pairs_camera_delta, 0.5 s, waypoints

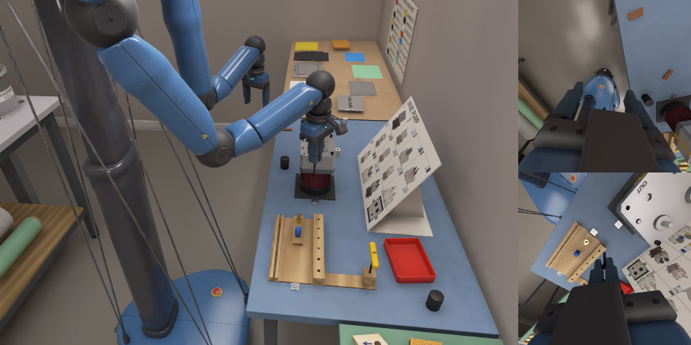R 163 -44 1088, 3 81 58, 70 -44 57, 8. L -10 -279 1488, 2 81 58, 83 31 -47, 77. Base. Camera 1650, -3 -81 -59

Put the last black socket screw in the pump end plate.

R: position x=-15 y=-70 z=+49 rotation rx=-1.5 ry=-48.3 rz=-34.5 grip=-8 | L: position x=+0 y=+1 z=+0 rotation rx=+0.2 ry=+0.0 rz=+0.0 | base forward=+0 left=+0 turn_left=+0.0
